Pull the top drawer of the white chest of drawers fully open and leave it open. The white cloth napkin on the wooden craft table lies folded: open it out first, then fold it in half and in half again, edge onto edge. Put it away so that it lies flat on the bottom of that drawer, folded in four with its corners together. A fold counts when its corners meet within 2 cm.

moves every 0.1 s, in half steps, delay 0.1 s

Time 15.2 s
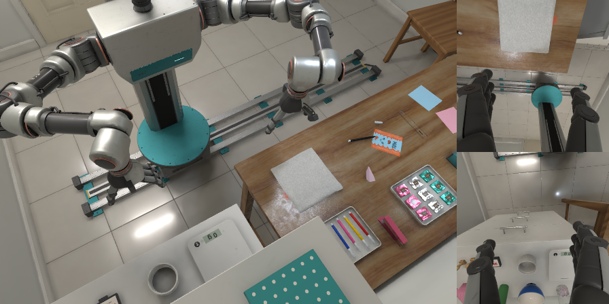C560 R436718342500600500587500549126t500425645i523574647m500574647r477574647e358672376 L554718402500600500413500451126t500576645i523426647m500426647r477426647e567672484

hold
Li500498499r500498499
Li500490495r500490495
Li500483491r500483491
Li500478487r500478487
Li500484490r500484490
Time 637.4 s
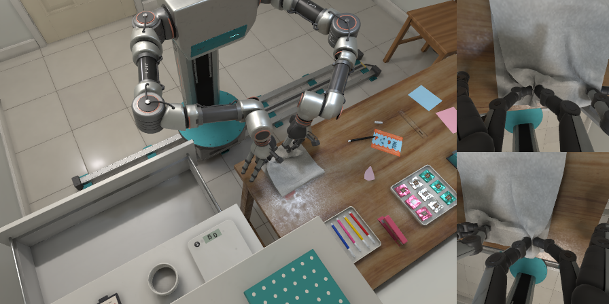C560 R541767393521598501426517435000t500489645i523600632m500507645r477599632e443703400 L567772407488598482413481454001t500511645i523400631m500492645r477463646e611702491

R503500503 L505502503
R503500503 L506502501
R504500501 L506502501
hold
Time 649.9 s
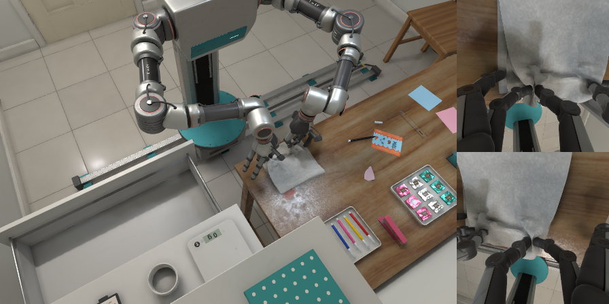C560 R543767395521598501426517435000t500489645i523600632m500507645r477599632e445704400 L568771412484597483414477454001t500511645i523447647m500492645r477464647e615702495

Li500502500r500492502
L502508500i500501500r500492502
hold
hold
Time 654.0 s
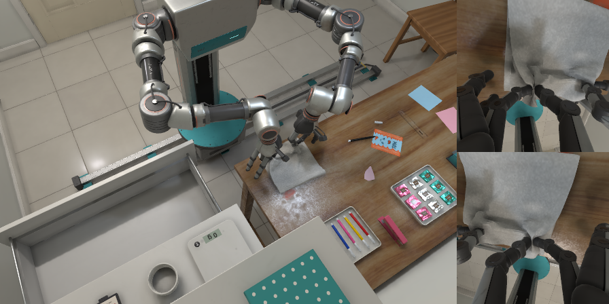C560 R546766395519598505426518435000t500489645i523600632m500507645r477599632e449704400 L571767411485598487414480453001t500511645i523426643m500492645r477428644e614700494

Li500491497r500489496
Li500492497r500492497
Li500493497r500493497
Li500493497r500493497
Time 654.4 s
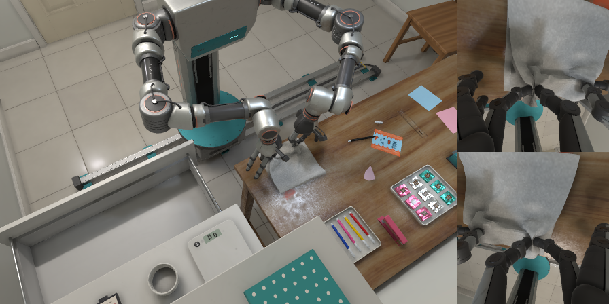C560 R546766395519598505426518435000t500489645i523600632m500507645r477599632e449704400 L571767411485598487414480453001t500511645i523414639m500492645r477415639e614700494

Li500494498r500494498
Li500494498r500494498
Li500497499r500497500
Li500493495r500493496
Lr500494495
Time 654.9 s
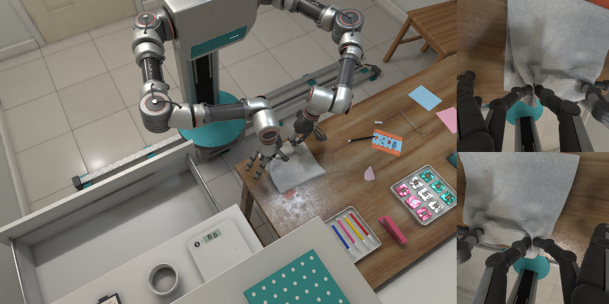C560 R546766395519598505426518435000t500489645i523600632m500507645r477599632e449704400 L571767411485598487414480453001t500511645i523406635m500492645r477406636e614700494

Lr500495496
hold
hold
hold
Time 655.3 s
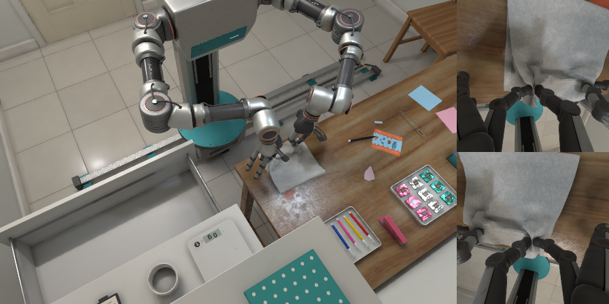C560 R546766395519598505426518435000t500489645i523600632m500507645r477599632e449704400 L571767411485598487414480453001t500511645i523400631m500492645r477400631e614700494

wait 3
R500504502499502504500 L500502500498500501500
R499508504498504508500 L502502500497500503500
R499508506498504510500 L502502500497500503500
R497508505496504509500 L502502500497502503500
R497510505495504511500 L500502500497502505500
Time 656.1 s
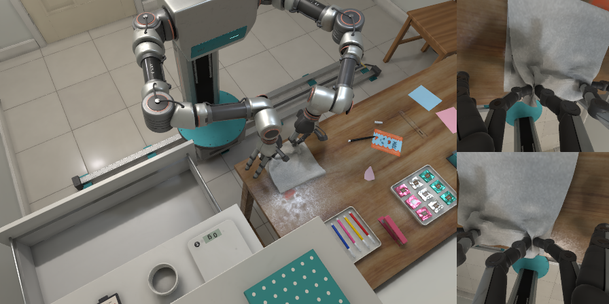C560 R545768396515599504424514437000t500489645i523600632m500507645r477599632e451704401 L572767411483597485415478453001t500511645i523400631m500492645r477400631e615701495

R497510503497504512500 L500502500499500506500
R499510504498504510500 L502502499499500506500
R499514504496502509500 L502502499497500505500
R499518504496502509500 L500504500497500503500
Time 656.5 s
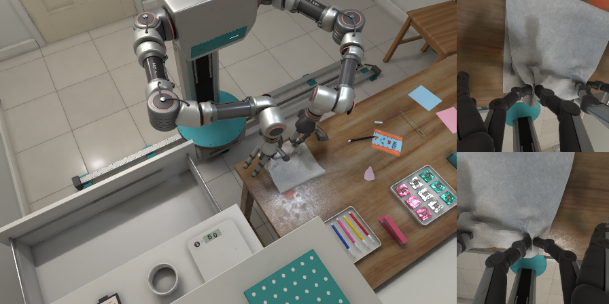C560 R544770397507600501421506439000t500489645i523600632m500507645r477599632e455703402 L572768411479596483415474454001t500511645i523400631m500492645r477400631e616703497

R500520502496502509500 L500506502
R500514500497500505500 L500504500500500502500
hold
L500500500
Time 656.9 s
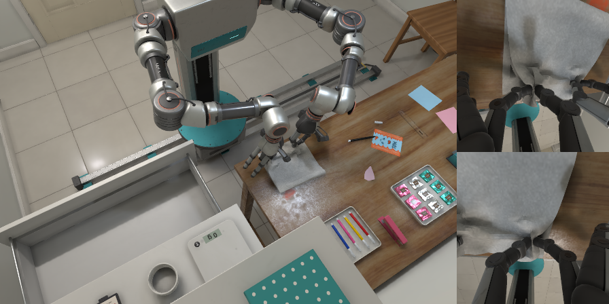C560 R544773397501600497420500440000t500490645i523600632m500507645r477599632e458704403 L572769411477596482416472454001t500511645i523400631m500492645r477400631e617704498

hold
hold
R500504500
R500506500
R500506500
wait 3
Rt500499500m500510502
Rm500514502
Rm500515502
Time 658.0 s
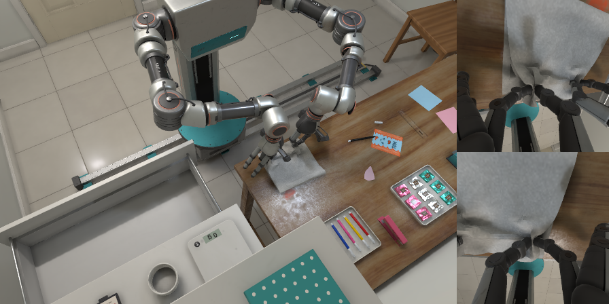C560 R544773397502600497420500440000t500490645i523600632m500508645r477599632e458704403 L572768411477596482416471454001t500511645i523400631m500492645r477400631e617704498

Rm500515501
Rm500515501
Rm500516501
Rm500513500
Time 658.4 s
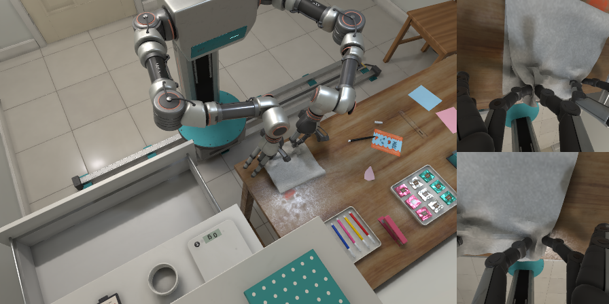C560 R544774397502600497420500440017t500490644i523600632m500525647r477599632e458704403 L572768411477596482416471454001t500511645i523400631m500492645r477400631e617704498

hold
hold
hold
hold
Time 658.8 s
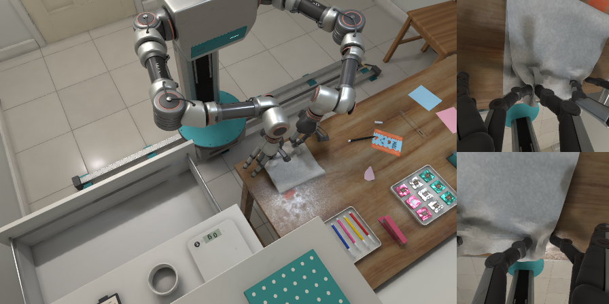C560 R544774397502600497420500440029t500490644i523600632m500537647r477599632e458704403 L572768411477596482416471454001t500511645i523400631m500492645r477400631e617704498

R499506498506500493500
R499506498510500486500
R497506497509500490500
Rm500501501
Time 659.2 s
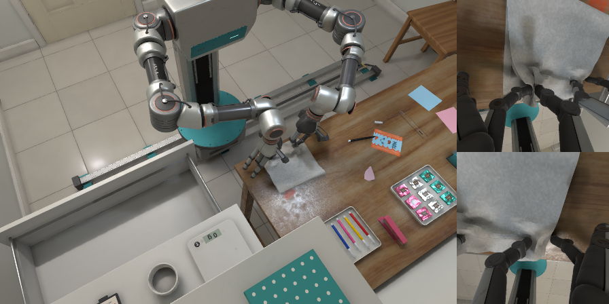C560 R544773397508600501421507440030t500490645i523600632m500537646r477599632e455705402 L572768411477596482416471454001t500511645i523400631m500492645r477400631e617704498

Rm500502502
Rm500503503
R500508500m500492502
Rm500489502
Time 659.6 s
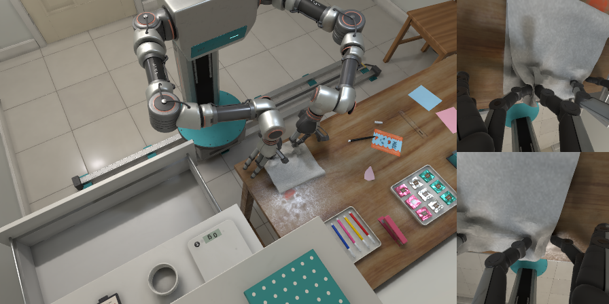C560 R544773397508600502421507440030t500489645i523600632m500537647r477599632e455706402 L572768411477596482416471454001t500511645i523400631m500492645r477400631e617704498

Rm500487501
Rm500488501
hold
hold
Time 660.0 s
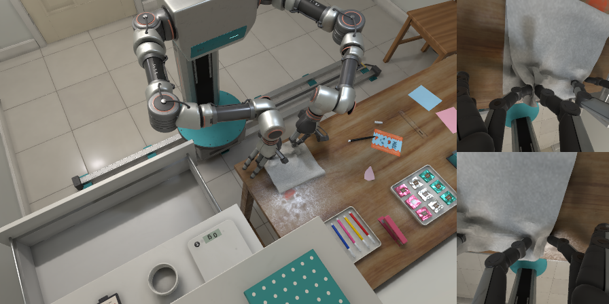C560 R544773397507600502421507440025t500489645i523600632m500532648r477599632e454705402 L572768411477596482416471454001t500511645i523400631m500492645r477400631e617704498

hold
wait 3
R503512503506500493500
R502512500509500488500
hold
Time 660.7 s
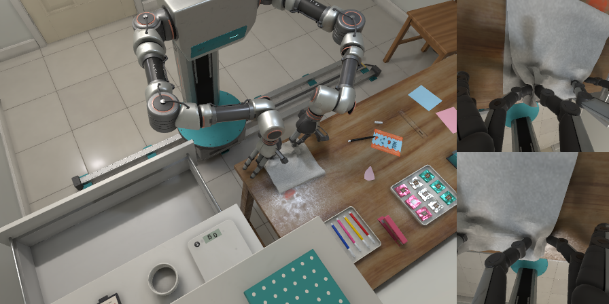C560 R544773397509600503421509440024t500489645i523600632m500531648r477599632e454706401 L572768411477596482416471454001t500511645i523400631m500492645r477400631e617704498

hold
hold
Rt500503499m500490499
R503514503m500488501
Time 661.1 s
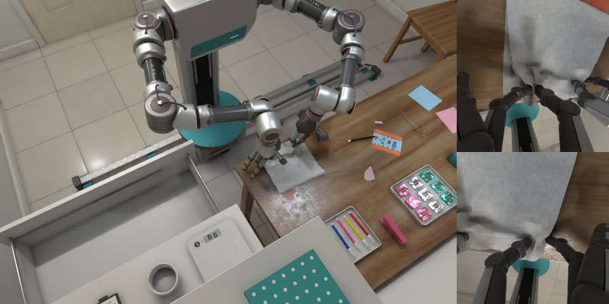C560 R544773397511599504421512440022t500489645i523600632m500529648r477599632e452706401 L572768411477596482416471454001t500511645i523400631m500492645r477400631e617704498

Rm500489501
Rm500492501
hold
Rm500494500
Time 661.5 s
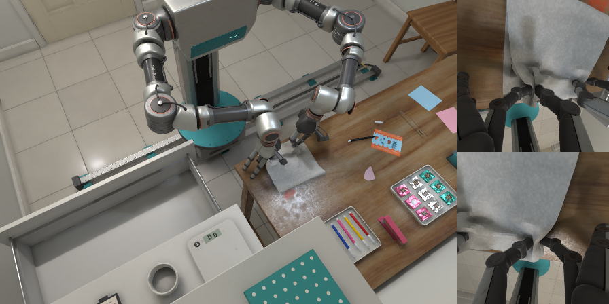C560 R544773397512599505421512440010t500491644i523600632m500519648r477599632e452706401 L572768411477596482416471454001t500511645i523400631m500492645r477400631e617704498

Rm500493500
Rm500492499
Rm500493499
Rm500493499
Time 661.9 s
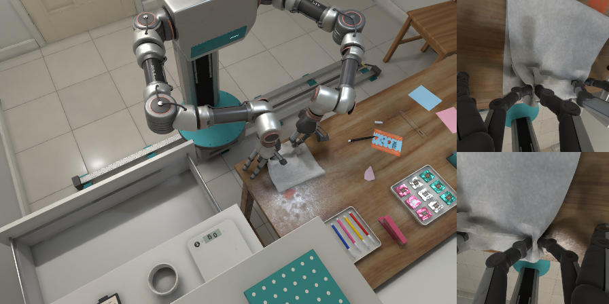C560 R544774397512599505421513440002t500492644i523600632m500512647r477599632e452707401 L572768411477596482416471454001t500511645i523400631m500492645r477400631e617704498

Rm500492499
Rm500491499
Rm500491498
Rm500490498
R501502502501500496500m500490497e494496499
R501496502501500494500m500489497
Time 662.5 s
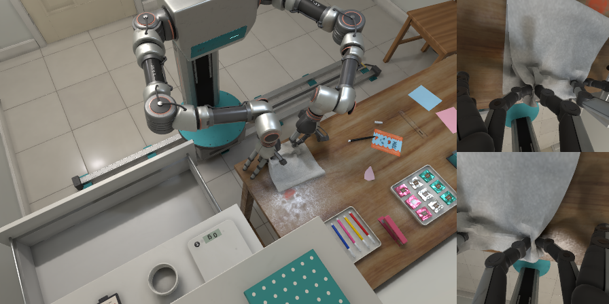C560 R544774397512599505421513440001t500490645i523600632m500508647r477599632e452707401 L572768411477596482416471454001t500511645i523400631m500492645r477400631e617704498

R500492500504500493500m500489497
R500488500504500493500
R500486500502498492500
R500486500502498492500
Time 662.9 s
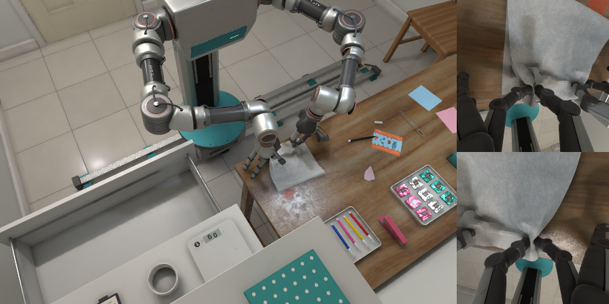C560 R544772397518598508422519440001t500488645i523600632m500506648r477599632e449706400 L572769411477596482416471454001t500511645i523400631m500492645r477400631e617704498

R500488500502500492500
R500488500503500495500
hold
R500498498500500498500
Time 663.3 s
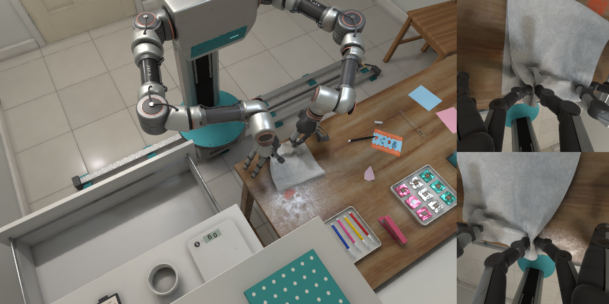C560 R544769397522597509423523440001t500488645i523600632m500506648r477599632e446706400 L572769411477596482416471454001t500511645i523400631m500492645r477400631e617704498

hold
R500500500
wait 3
R500500502
hold
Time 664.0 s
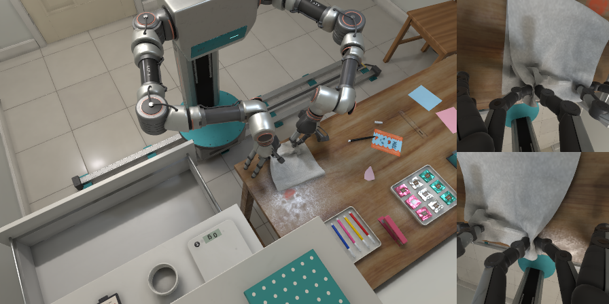C560 R544769397523597509424524440001t500488645i523600632m500506648r477599632e446706400 L572769411477596482416471454001t500511645i523400631m500492645r477400631e617704498

hold
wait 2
R500496500500500498500
R500490500501500496500
R498488500503500495500
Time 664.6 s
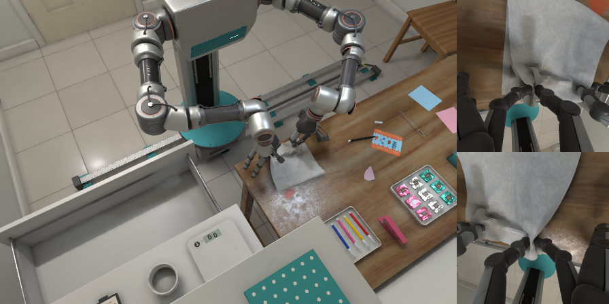C560 R544768398524597510424525440001t500488645i523600632m500506648r477599632e445706400 L572769411477596482416471454001t500511645i523400631m500492645r477400631e617704498

R499490498503500495500
R500492498503500495500
R500492500
R500494500500500498500
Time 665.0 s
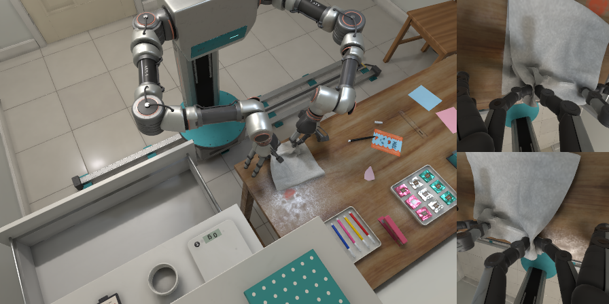C560 R544766397527595512425529441001t500488645i523600632m500506648r477599632e443706400 L572769411477596482416471454001t500511645i523400631m500492645r477400631e617704498

hold
hold
hold
R500502500 L500502500501502496500
R500504500 L500502500504502493500
